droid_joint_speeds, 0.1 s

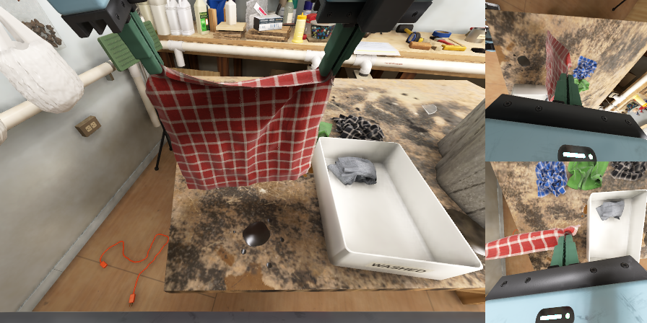R joints 148 34 -84 103 -78 98 -113, 478 -132 381, 37 3 -93, 6 -100 -1, 2. L joints 153 36 -91 101 110 -90 156, 478 134 384, 32 -12 -94, 95 1 33, 2. Torso joints 425. Base. Head 0 47. Camera 184 0 483, 68 0 -73, 0 -100 0

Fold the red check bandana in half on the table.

[0.00, -0.01, 0.00, 0.00, 0.00, 0.00, 0.00, 1.00, -0.02, 0.04, 0.03, -0.01, 0.01, -0.05, -0.24, 0.99, 0.000, 0.000, 0.000, 0.00, 0.00, 0.00]
